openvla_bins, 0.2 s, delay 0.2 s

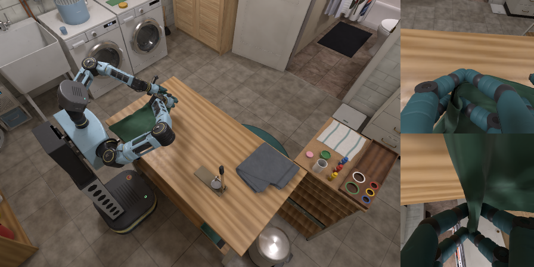R -175 -214 1564, 36 -12 93, -77 -60 22, 3, tips 19 0 130, 19 19 130, -19 5 132, -19 -5 132. L -245 -281 1607, 62 9 78, 63 53 -56, 0, tips 19 3 132, 19 -7 133, -19 -26 130, -19 -10 124. Base. Camera 1334, 1 -57 -82

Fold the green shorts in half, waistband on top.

129 128 129 128 128 128 1 128 128 128 128 128 128 128 128 128 128 128 128 129 128 129 128 128 128 0 128 128 128 128 128 128 128 128 128 128 128 128 122 128 128
